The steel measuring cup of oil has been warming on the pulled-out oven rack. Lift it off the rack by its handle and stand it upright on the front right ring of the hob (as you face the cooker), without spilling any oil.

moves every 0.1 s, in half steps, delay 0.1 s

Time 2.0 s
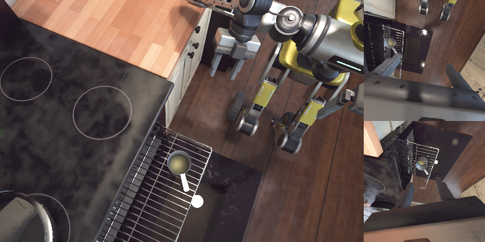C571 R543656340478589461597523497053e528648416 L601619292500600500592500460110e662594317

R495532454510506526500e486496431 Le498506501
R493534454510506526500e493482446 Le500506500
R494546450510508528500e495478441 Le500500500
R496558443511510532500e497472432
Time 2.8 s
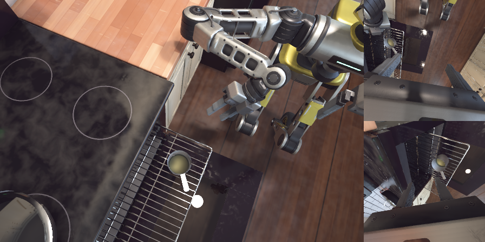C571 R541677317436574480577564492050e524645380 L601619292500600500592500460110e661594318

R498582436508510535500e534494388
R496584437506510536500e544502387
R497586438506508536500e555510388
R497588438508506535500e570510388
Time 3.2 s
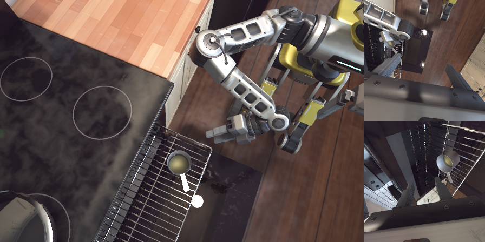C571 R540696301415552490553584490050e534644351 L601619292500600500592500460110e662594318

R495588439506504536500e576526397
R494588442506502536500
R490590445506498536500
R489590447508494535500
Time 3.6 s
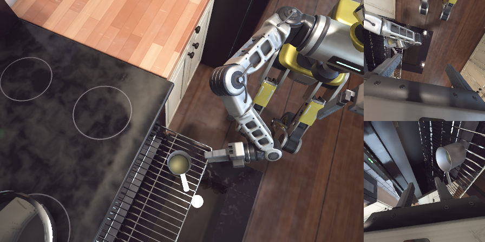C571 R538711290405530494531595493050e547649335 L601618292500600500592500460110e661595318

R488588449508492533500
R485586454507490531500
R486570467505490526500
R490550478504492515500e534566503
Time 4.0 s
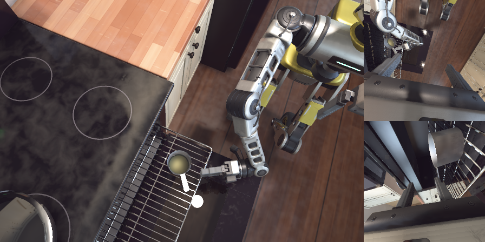C571 R535728279401505489505600498050e562668325 L601619292500600500592500460110e661595318

R495530491502494508500e513542509
R498518501
hold
hold
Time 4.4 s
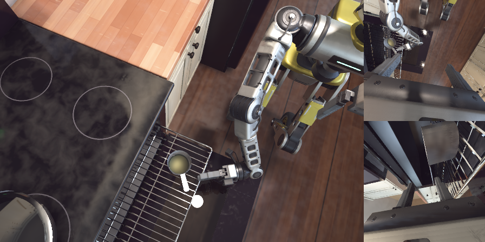C571 R534732277401499485499600499050e567677326 L601619292500600500592500460110e662594317

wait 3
R498502501
hold
hold
R492506500
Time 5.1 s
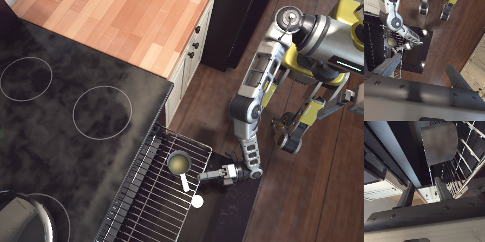C571 R534733277401500485500600500050e567677326 L601618292500600500592500460110e662594317

R479512498
R459518495
R443522491500500500489
R435520492
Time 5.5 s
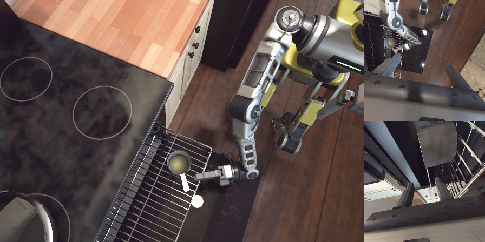C571 R527736276401500485500600500050e567680327 L601618292500600500592500460110e662594317

R439512491500500500488
R454504492
R471502494
R487500498
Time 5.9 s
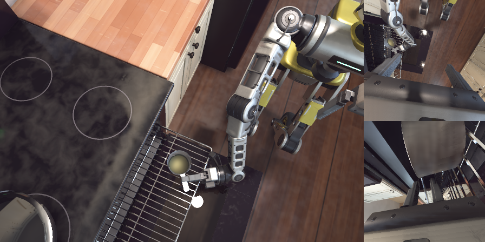C571 R516738275401499486499600500027e566683329 L601619292500600500592500460110e662594317

hold
hold
R500500500500500500472
hold
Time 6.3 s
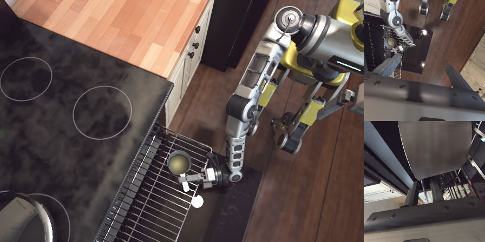C571 R515738275401500485500600500027e566683329 L601618292500600500592500460110e662594317

hold
hold
hold
R500494500
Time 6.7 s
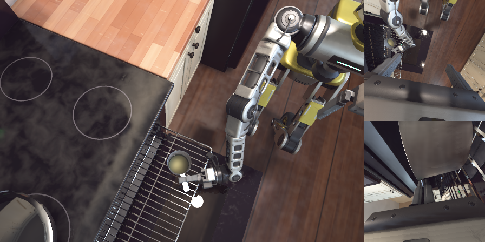C571 R515738275401500485500600500003e566683329 L601619292500600500592500460110e662594317

R500488500
R500480500500500500500
R500480500
R500486500
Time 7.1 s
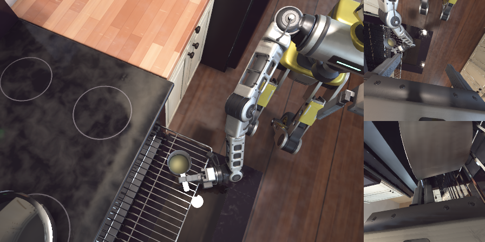C571 R515735275401500485500600499003e564680329 L601619292500600500592500460110e662594317

hold
hold
R500498500502500501500
hold
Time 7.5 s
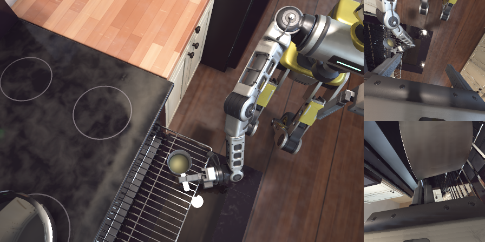C571 R515734275401500485500600499003e563679329 L601619292500600500592500460110e662594317

hold
R500500500
hold
R501494498
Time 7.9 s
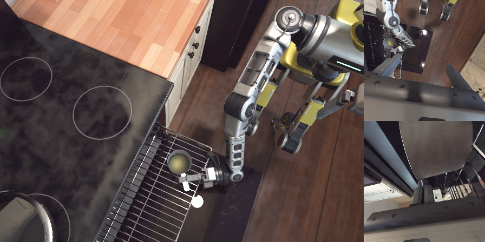C571 R515734275401500485500600500003e563679329 L601619292500600500592500460110e662594317

R502482493
R502464485
R504442476500504500500
R499420467500506500500
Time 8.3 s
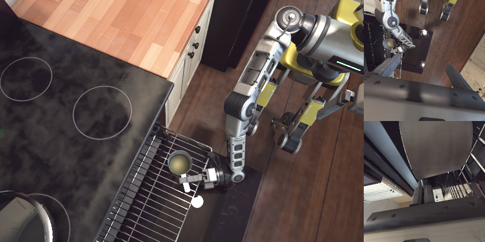C571 R515729272401500485500600500003e562674327 L601619292500600500592500460110e662594317

R493404462500508500500
R486394467502510501500
R482390474501512502500
R479388485501514502500
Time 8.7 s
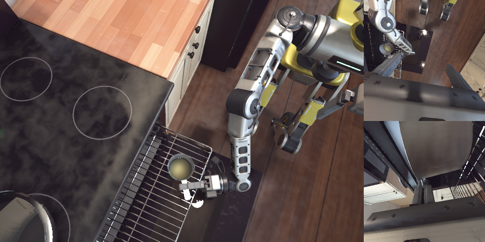C571 R514712266400500491500600500003e562664325 L601619292500600500592500460110e662594317

R477386494500514500500e483440505
R477386498500514500500
R474388503501516502500
R473390508501516502500
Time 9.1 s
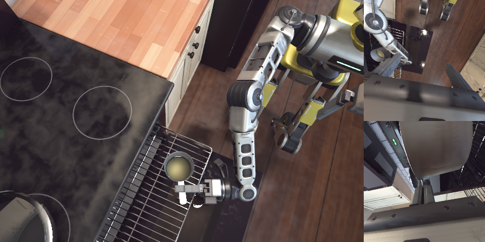C571 R509688264400500501500600500003e559651325 L601619292500600500592500460110e662594317

R471388515501514502500
R465392523500514500500
R459398531500514500500
R451414539502514499500
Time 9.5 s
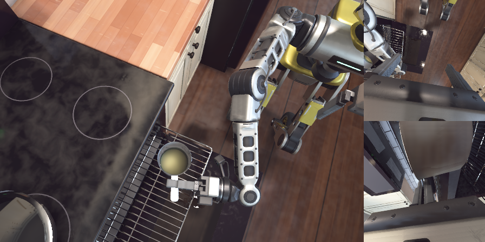C571 R502662268401500514500600500003e557637329 L601619292500600500592500460110e662594317

R442432550502512501500
R430454560501510502500
R417474568500508500500
R412490569500506500500
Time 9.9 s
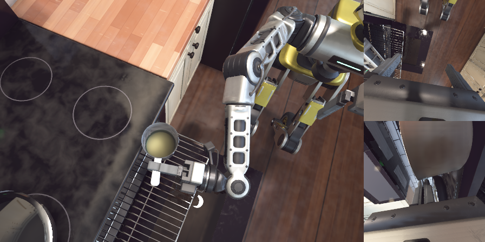C571 R491650277402500522500600500003e551631335 L601619292500600500592500460110e662594317

R407500568
R406506563
R405508559502500499500
R411510551
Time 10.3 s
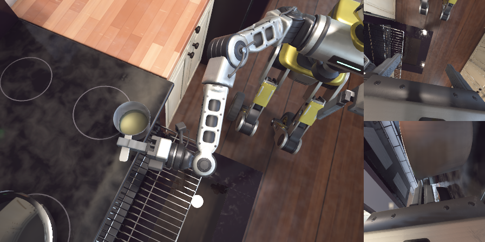C571 R468649293403500524500600500003e540630348 L601619292500600500592500460110e662594317

R419512542
R433514534
R447518526
R461520517
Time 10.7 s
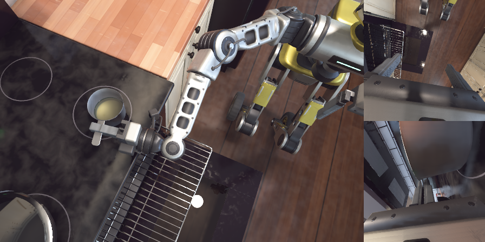C571 R453652301403500524500600500003e537633351 L601619292500600500592500460110e662594317

R474522512
R483522507
R489520505
R494516502
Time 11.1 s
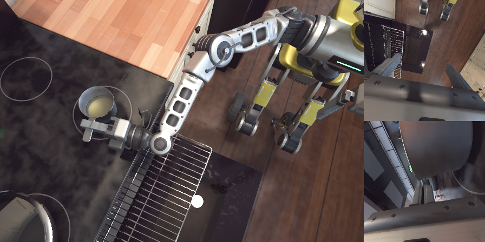C571 R447656304403500524500600500003e535637351 L601619292500600500592500460110e662594317

R499510502
R500506500
hold
hold
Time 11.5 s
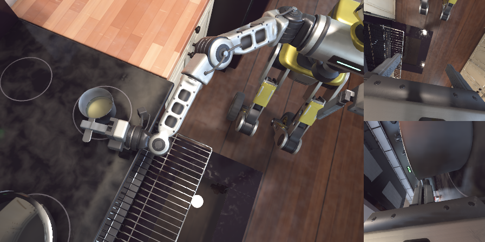C571 R446659305403500524500600500003e535639351 L601619292500600500592500460110e662594317

hold
hold
R500502500500500500536
hold
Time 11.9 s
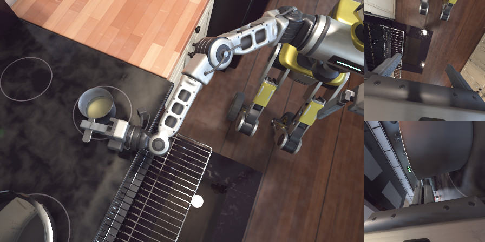C571 R446659305403500524500600500004e535639351 L601619292500600500592500460110e662594317

hold
hold
R508500498
R517498495
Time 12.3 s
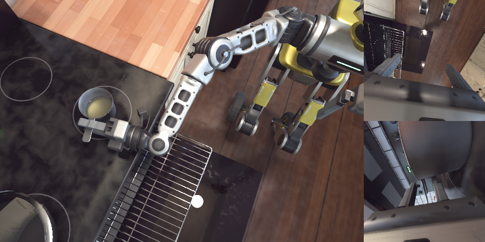C571 R446660305403500524500600500039e535639351 L601619292500600500592500460110e662594317

R535498492
R557500488
R574492483e500478508
R582480481
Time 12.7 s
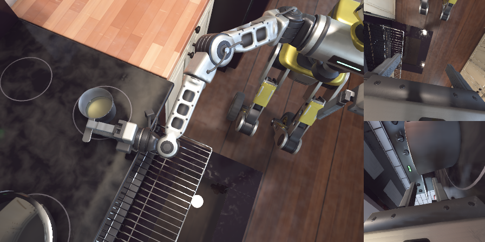C571 R453659303403500524500600500039e535636352 L601619292500600500592500460110e662594317

R576466482
R566454483
R551454488
R533466492
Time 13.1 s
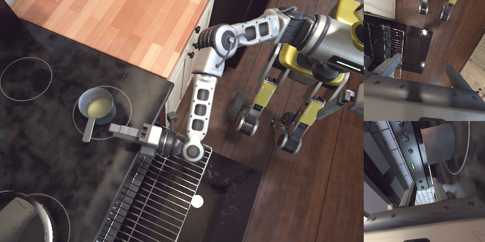C571 R469653299403500524500600500039e537629353 L601619292500600500592500460110e662594317

R517482495
R506494498
hold
hold
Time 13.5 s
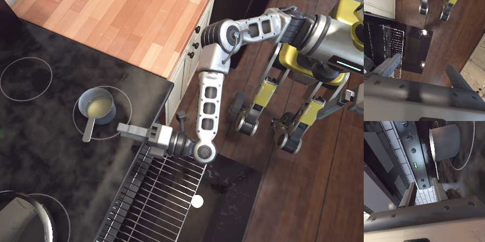C571 R474648298403500524500600500039e538626352 L601619292500600500592500460110e662594317

hold
R500500500
hold
R499498498
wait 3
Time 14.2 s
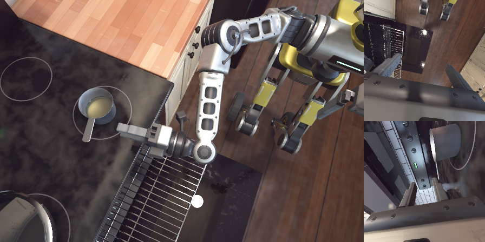C571 R474648298403500524500600500039e538626352 L601618292500600500592500460110e662594317

hold
hold
hold
hold
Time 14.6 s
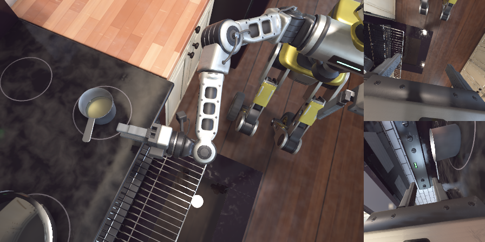C571 R474648298403500524500600500039e538626352 L601619292500600500592500460110e662594317

hold
hold
hold
hold
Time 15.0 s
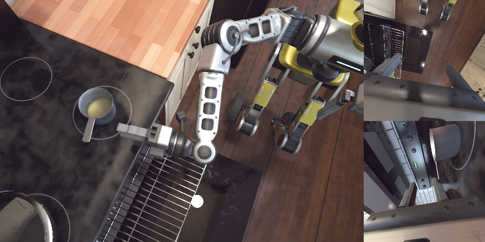C571 R474648298403500524500600500039e538626352 L601619292500600500592500460110e662594317

done
